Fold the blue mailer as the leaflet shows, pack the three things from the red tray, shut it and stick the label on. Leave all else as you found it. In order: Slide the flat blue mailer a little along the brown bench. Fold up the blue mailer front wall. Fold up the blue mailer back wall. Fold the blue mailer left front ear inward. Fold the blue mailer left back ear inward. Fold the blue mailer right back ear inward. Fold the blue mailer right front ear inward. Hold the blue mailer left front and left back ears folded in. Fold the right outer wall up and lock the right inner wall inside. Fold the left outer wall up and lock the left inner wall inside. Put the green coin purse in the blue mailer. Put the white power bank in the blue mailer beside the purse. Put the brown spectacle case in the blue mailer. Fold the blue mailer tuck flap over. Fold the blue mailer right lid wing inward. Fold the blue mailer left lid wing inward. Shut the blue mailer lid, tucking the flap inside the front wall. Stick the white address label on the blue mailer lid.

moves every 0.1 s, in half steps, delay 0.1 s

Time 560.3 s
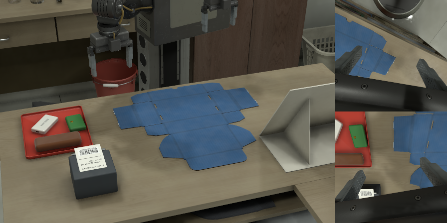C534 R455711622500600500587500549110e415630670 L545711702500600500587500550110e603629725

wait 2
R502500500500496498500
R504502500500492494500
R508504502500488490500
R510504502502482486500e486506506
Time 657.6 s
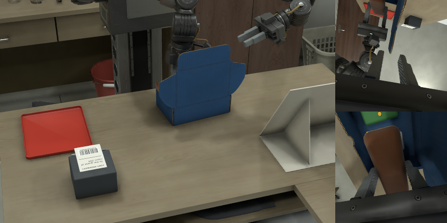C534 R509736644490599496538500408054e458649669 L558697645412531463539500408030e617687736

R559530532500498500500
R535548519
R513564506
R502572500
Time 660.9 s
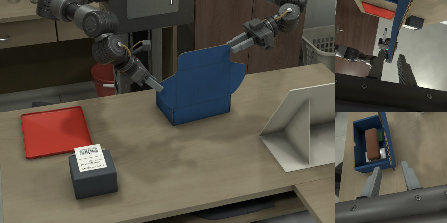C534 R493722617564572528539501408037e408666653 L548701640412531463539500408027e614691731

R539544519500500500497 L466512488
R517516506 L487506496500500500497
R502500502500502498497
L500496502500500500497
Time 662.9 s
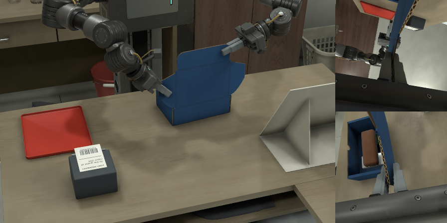C534 R499730620564572528539500408005e412672651 L542703638412531463539500408002e611693728

R500500500500500500497
hold
hold
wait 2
R500500500500500500507 L497500506481500493500e513504518
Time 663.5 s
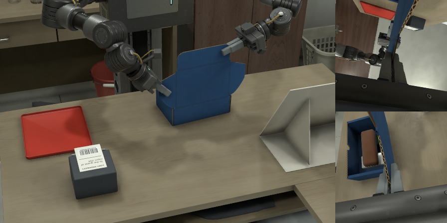C534 R499730620564572527539500408002e412672651 L542703638412531463539500408002e611693728

L494502513461500483500
L493506519440500474500
R500500502 L491508523427500470500
L491514523419500467500
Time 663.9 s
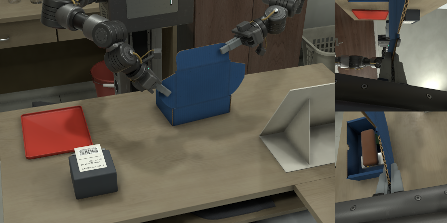C534 R499730619564572527539499408003e412672651 L541703640416529454537468413002e615695733

L491518521417500465500e529532549
L493522519417500465500e522536543
L494524515417500465500
L495528511416500463500
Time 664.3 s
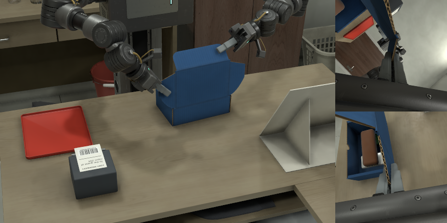C534 R499730620564572527539499408003e411672651 L539706645422518439523419446003e620702742

L499528508418500465500
L499530504421500466500
L500528502423500468500
L502526498431500471500
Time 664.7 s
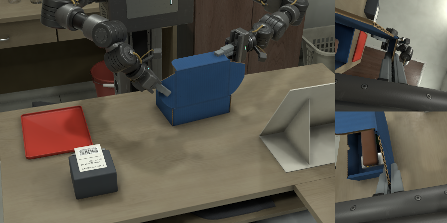C534 R499730620564572527539499408003e411672651 L538711646425500434501400499002e621712748

L503522495442500476500
L501514496466500484500
L502506498491500495500
L500492502530500512500e508478501
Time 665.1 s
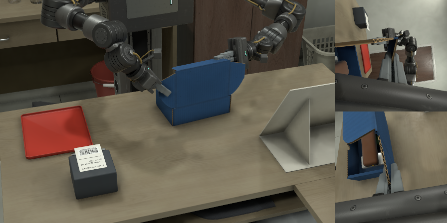C534 R499730620564572527539500408003e411672651 L539714646424489436487406531002e619719748

L498482502564500526500e514458500
L500474500583500535500e513444492
L502472498586500537521e506446483
L501476496575500530500
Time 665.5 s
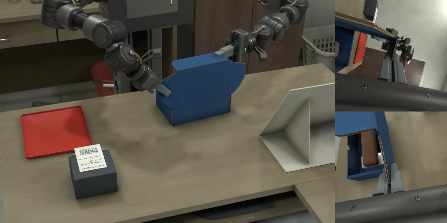C534 R499730620564572527539500408003e411672651 L538710646424504435505401488003e621712748

R500500500 L506482497556500523540
L524482513532500516530
L547484534517500508500
L570480553511502505500
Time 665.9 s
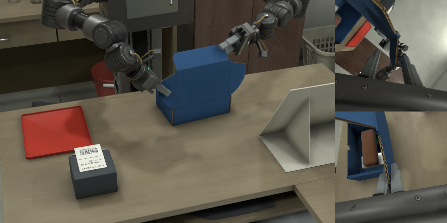C534 R499730620564572528539500408003e412672651 L541707647423515438519413455044e622705746

L577478558506506499497
L569486545488518484500
L550492528465532466497
L536500513450542456500
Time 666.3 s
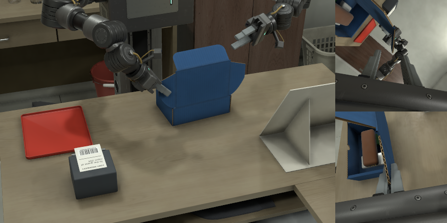C534 R499730620564572527539500408003e411672651 L556704657420518443511411456038e628701758

L527504508445544451497
L523508505442546447500e487434467
L522508501438548444497e487420461
L524510497438550446500
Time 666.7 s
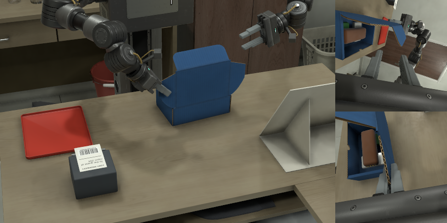C534 R499730620564572528539500408003e412672651 L561705659413529461470405496032e627691755

L521514493440548446500
L521520489436550442500
L518524483431554439500
L515528476431556439500
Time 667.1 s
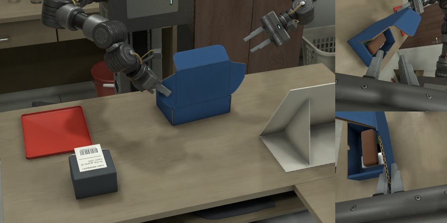C534 R499730620564572527539500408003e412672651 L566708657417548474445432549032e622675746

L512534468431554439497
L508538467438548446500
L497540466447540453500
L476550469465526468500
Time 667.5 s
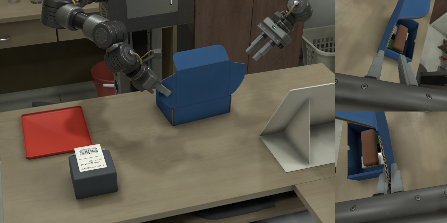C534 R499730620564572527539500408003e412672651 L568714651431568475453485587029e613661738

L456560472484514484497
L444568473
L444562475498500500497
L464540485
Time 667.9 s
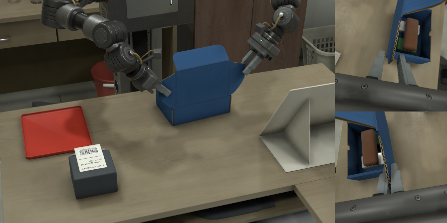C534 R499730620564572528539500408003e412672651 L559727645436572473461500592023e609662732

L485514496500500500497
L498498500500500500500
L500498502500500500497
hold
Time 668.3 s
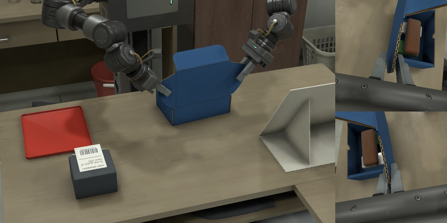C534 R499730620564572527539500408003e412672651 L556730644436572473461500592017e607665729

L500500500500500500497
hold
L500500500500500500497
hold
